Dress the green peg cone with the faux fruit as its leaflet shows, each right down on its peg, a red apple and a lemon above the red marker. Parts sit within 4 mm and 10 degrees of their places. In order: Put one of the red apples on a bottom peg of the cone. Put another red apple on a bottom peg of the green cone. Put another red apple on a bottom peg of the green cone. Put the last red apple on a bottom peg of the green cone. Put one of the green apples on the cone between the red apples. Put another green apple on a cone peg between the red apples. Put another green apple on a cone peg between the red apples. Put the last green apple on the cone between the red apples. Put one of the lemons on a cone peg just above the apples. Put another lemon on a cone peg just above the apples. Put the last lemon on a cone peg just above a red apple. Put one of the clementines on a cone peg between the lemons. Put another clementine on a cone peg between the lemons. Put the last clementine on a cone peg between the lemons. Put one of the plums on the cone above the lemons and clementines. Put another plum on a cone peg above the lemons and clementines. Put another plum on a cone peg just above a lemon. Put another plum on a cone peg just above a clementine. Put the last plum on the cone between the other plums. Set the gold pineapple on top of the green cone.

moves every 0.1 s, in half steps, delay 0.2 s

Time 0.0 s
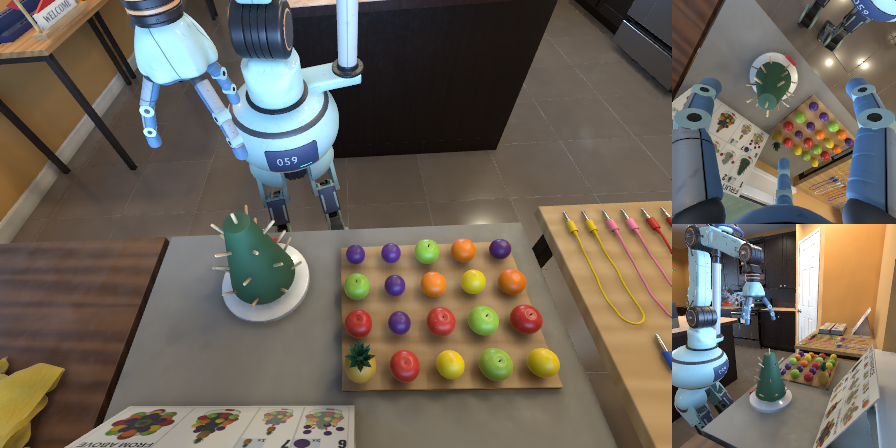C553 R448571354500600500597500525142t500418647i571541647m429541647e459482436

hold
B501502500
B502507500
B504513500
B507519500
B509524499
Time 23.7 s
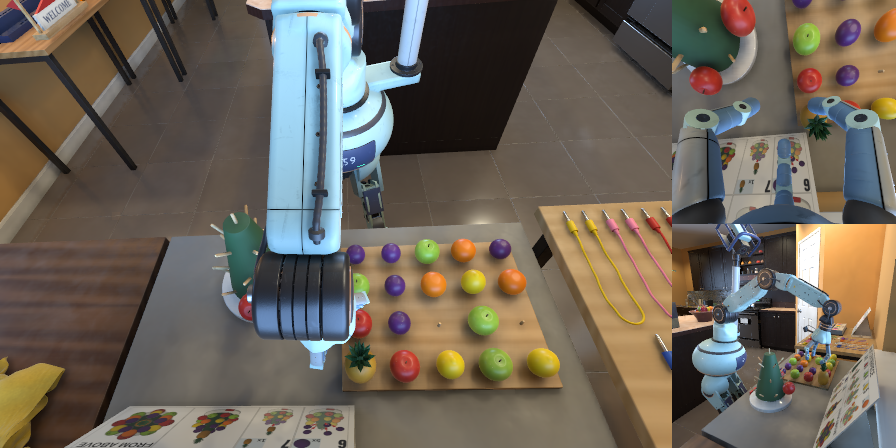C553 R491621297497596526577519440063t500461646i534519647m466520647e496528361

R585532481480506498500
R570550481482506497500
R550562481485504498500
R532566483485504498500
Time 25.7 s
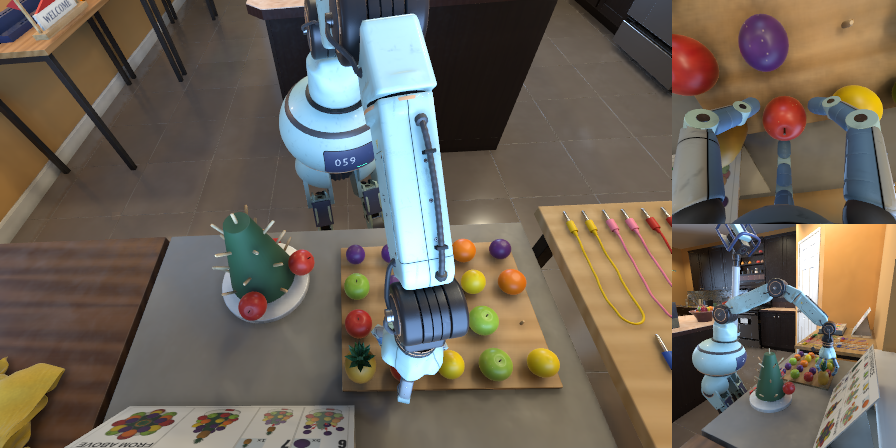C553 R521653288500600501573500431063t500461646i534519647m466520647e510539357

hold
Rt500504500i496498500m504497500
hold
Rt500504500i496498500m504497500
Rt500504500i496498500m504498500
Rt500504500i496498500m504498500
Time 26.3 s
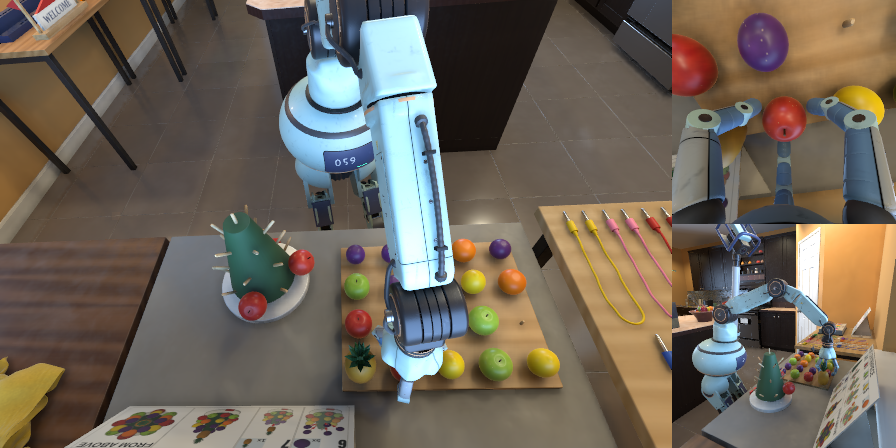C553 R521653288500600501573500431056t500464646i531518647m469518647e510539357

Rt500504500i496498500m504498500
Rt500504499i494497498m506497498
Rt500512496i484490493m517490493
R500494500t500519492i475485487m526485487
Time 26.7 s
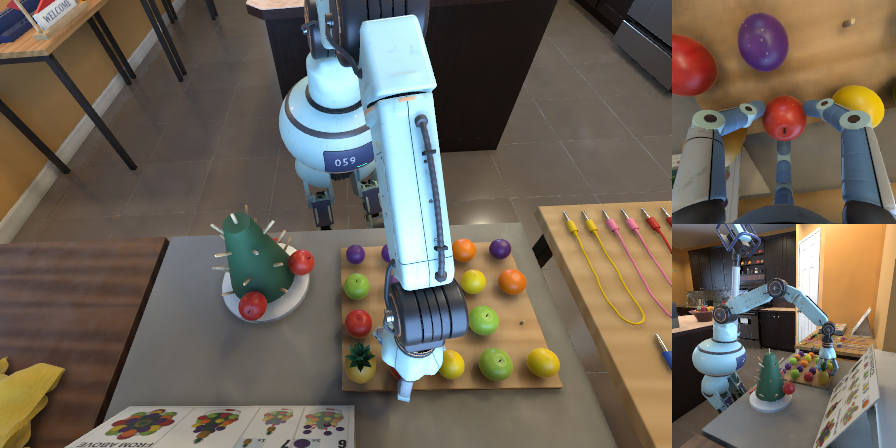C553 R521653288500600501573500431049t500468646i528516647m471516647e510539357

R500472500t500518493i477487489m524486489
R498446501t500517494i479489491m522487490
R496424505501504497500t500516494
R489408509503510493500i480489491m521488490
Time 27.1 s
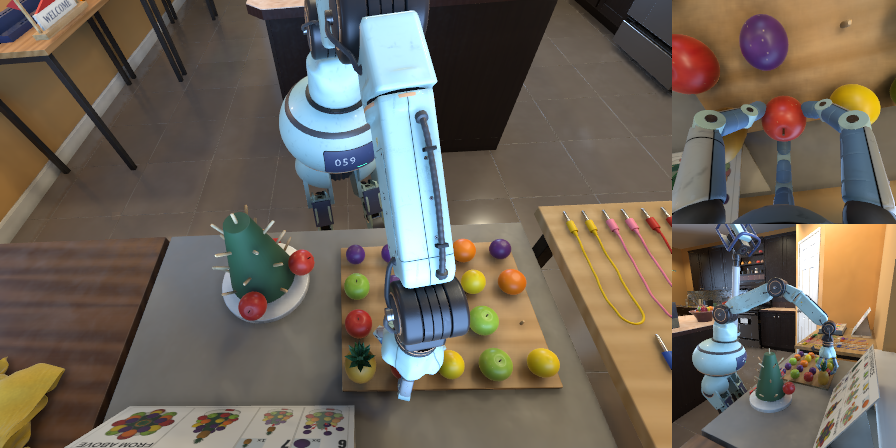C553 R521649288500600500573500431045t500469646i526515645m473515646e510535359

R480400513508516490500
R467406518511520487500
R449422517512520485500
R431432514512520485500
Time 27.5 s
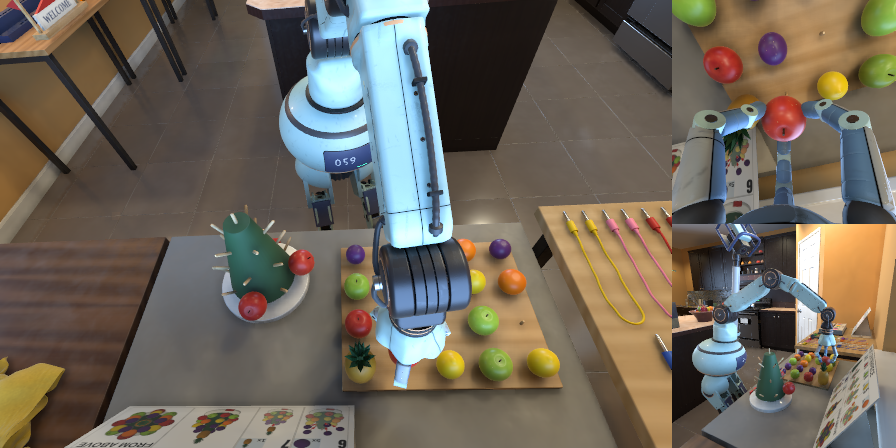C553 R518629290506600503566498425045t500469646i526515646m473515646e505523365

R414448513511520487500
R402460513512520488500
R395470513510520489500
R392478512507518489500
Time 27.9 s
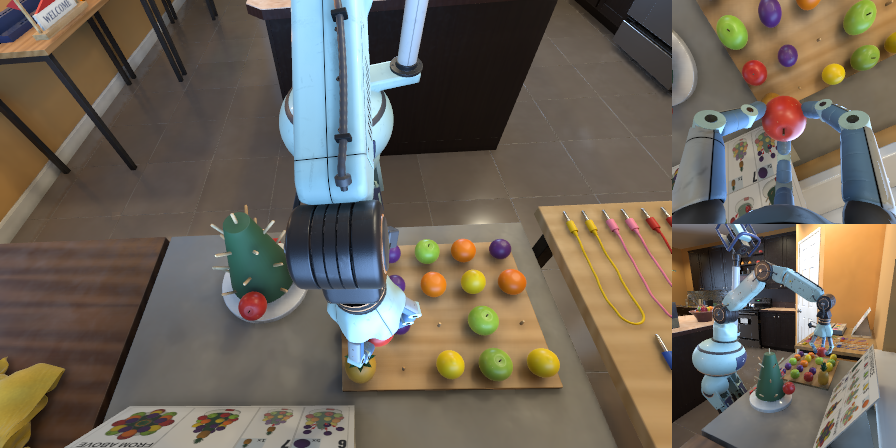C553 R502615294518598509554498416045t500469646i526515646m473515646e494518368

R393484514507518489500
R393488514507518489500
R392492515504518488500m520487491
R392498519503520489500
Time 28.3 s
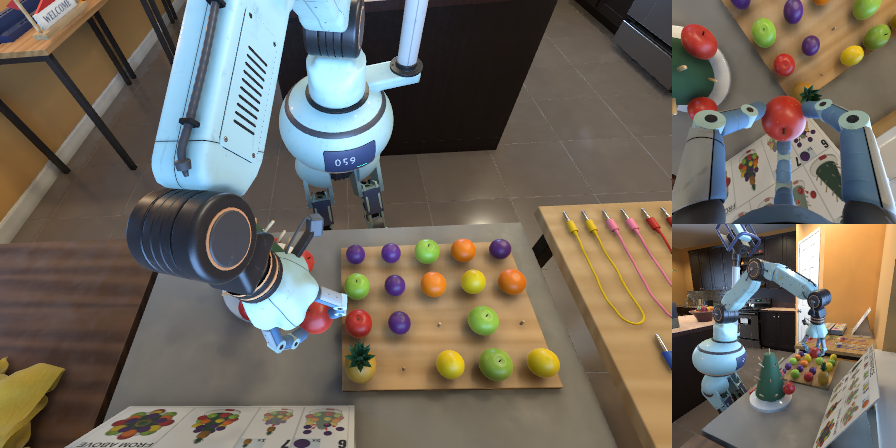C553 R479610297528595511541499409045t500469646i526515646m473515646e480519368

R393502524503520489500
R396508529504518488500
R399514534504518488500
R401520542505518485500
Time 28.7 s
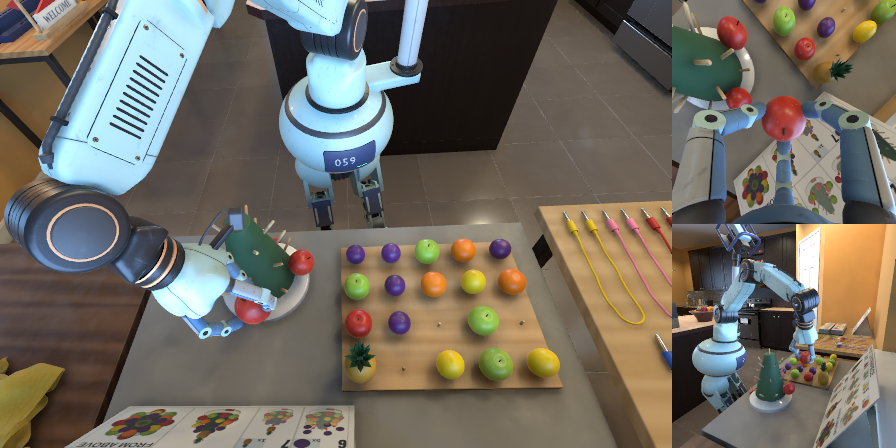C553 R455610302538592509527498404045t500469646i526515645m473515646e466524370

R406528550507518484500
R412538556507518484500
R424546560508518483500
R433552567510518482500
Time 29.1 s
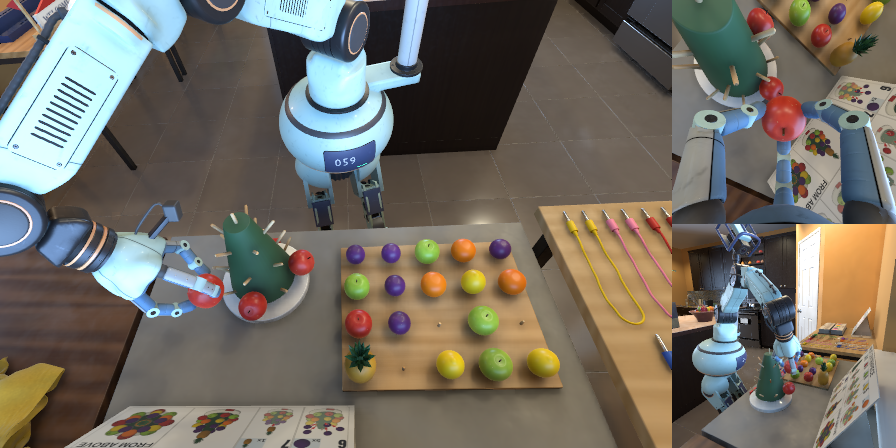C553 R434615312549587507513500401045t500469646i526515645m473515646e451531372

R443558572510520482500
R455562572511520479500
R469560568509518480500
R484552554507514484500
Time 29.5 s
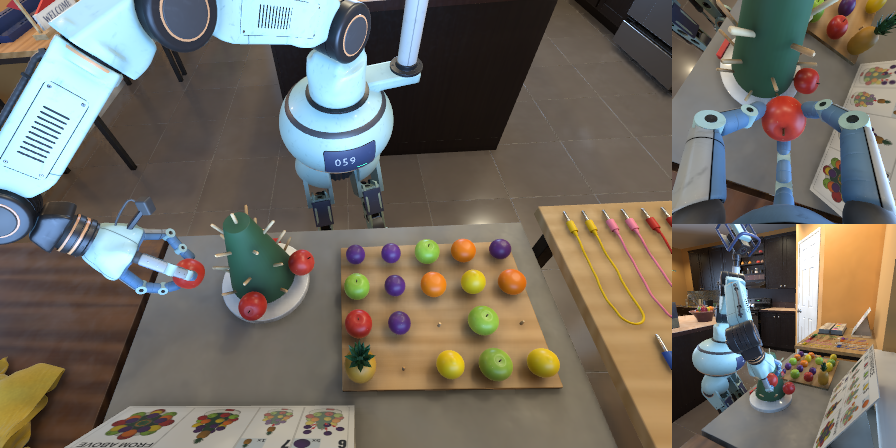C553 R421627326562578504499506400045t500469646i526515645m473515646e437540377

R500542538505510490500
R510530517504506495500
R507516507
hold
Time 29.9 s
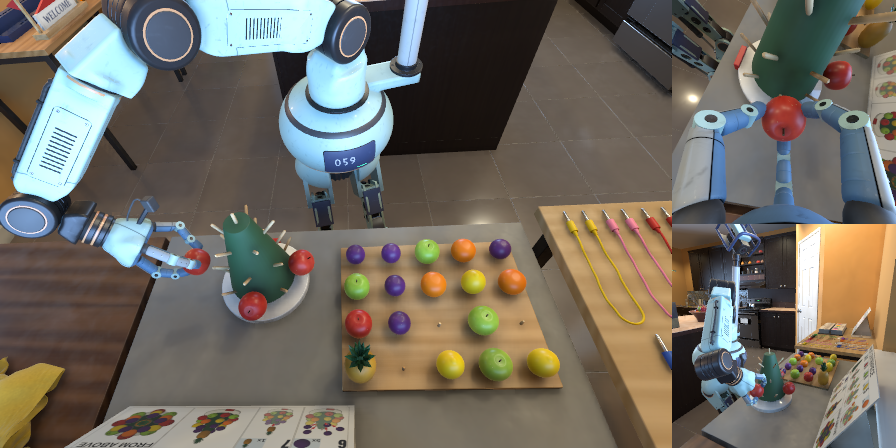C553 R418637337571571501490512401045t500469646i526515645m473515646e432545380

Ri481489492
hold
R502502499
R503506498
R506508499
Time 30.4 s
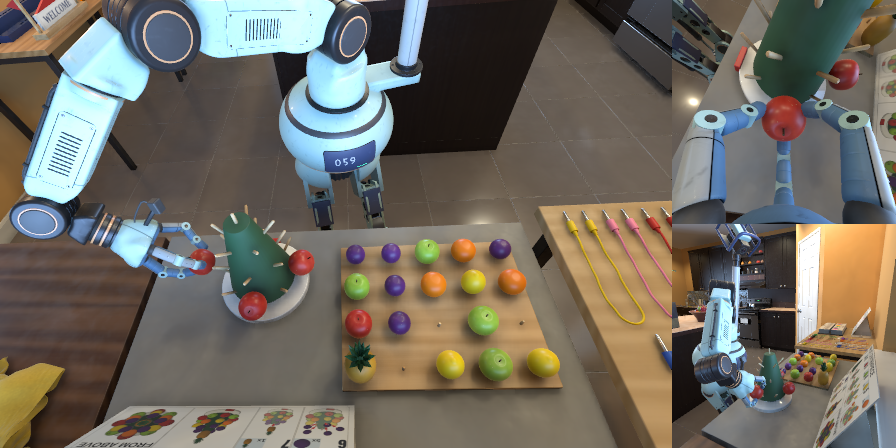C553 R419638337571571501489512401045t500469646i526515646m473515646e432545380

R507508500
R507508500
R507508500
R509508499
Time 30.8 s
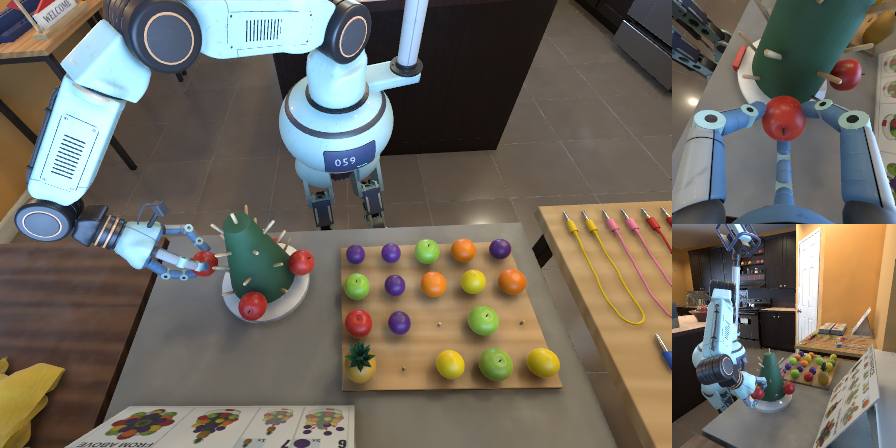C553 R420640337571571501489512401045t500469646i526515646m473515646e432546379

R509508499
R507508500
R507508500
R509506499
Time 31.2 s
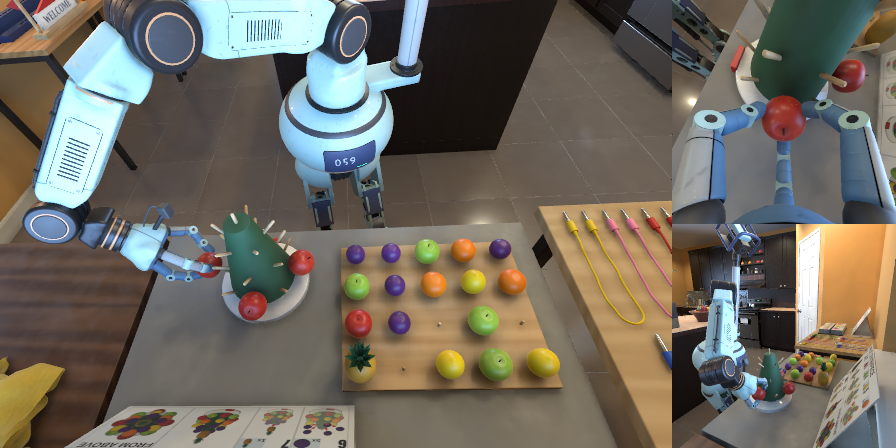C553 R422642337571571501489512401045t500469646i526515646m473515646e433546379

R510508501
R508508502
R507506500
R504504500
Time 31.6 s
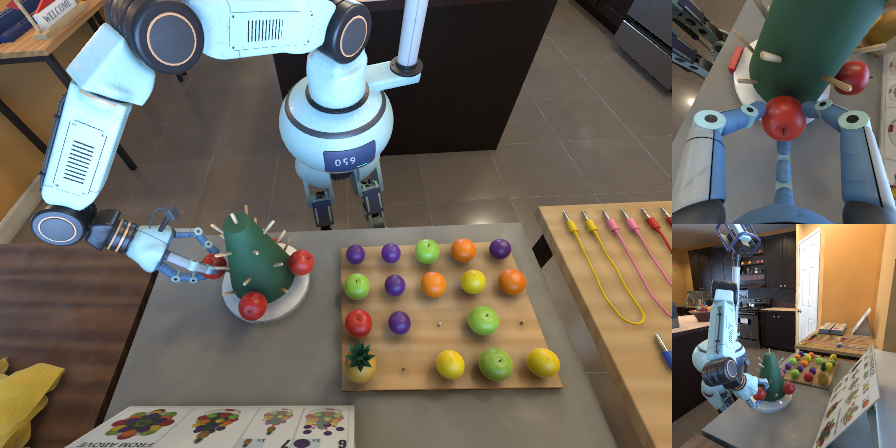C553 R424644337571571501489512401045t500469646i526515646m473515646e434545378

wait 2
Rt500510497i488494496m513492495
Rt500502500i498499500m502499500
Rt500498500i501501500m499501500
Rt500496500i503502500m497502500
Rt500494500i506503500m495503500
Rt500493500i507504500m494503500
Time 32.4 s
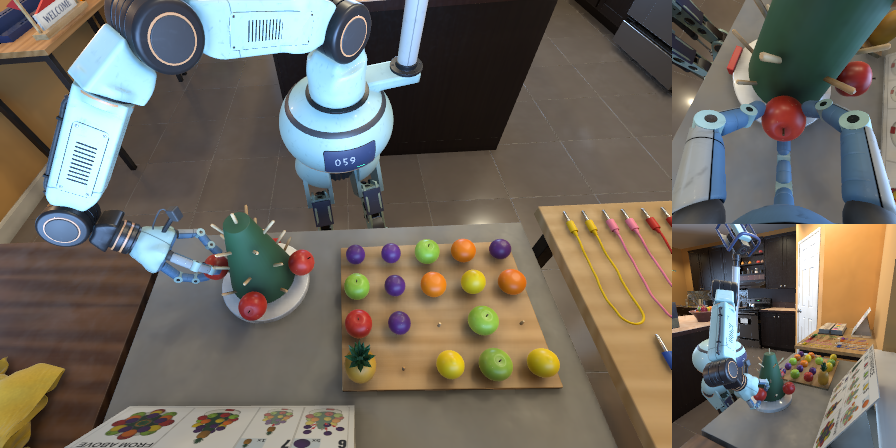C553 R424644337571571501489512401049t500467646i528516646m471516646e434545378

Rt500496500i505503500m496502500
hold
R493494500
R478480499
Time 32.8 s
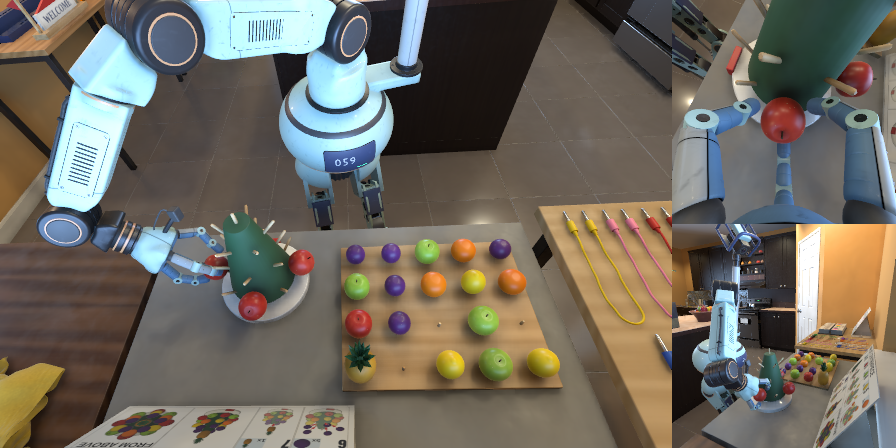C553 R425644337571571501490512401063t500461646i534519646m466519646e434545378

R472468496i500500501
R477460489498498504500
R487456475495496508500
R504448457491492512500
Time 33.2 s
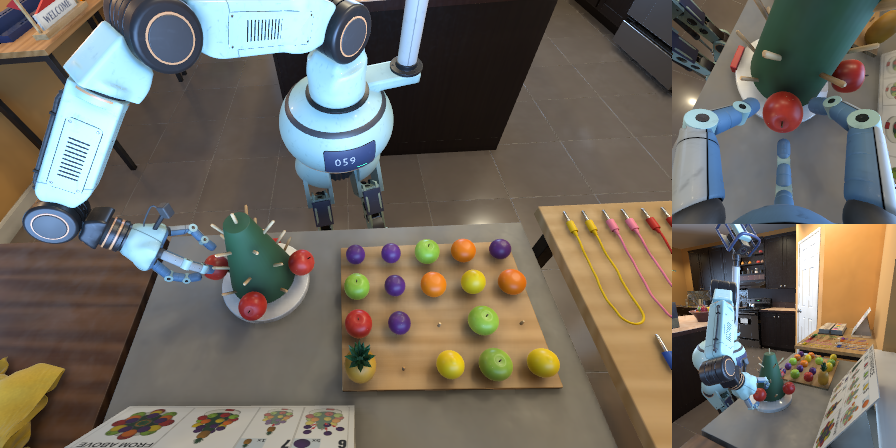C553 R421640337571571501489512401063t500461646i535520646m466519646e433545379

R523442441490490518500
R534440430486490520500
R546442425485490521500
R555446424484490519500
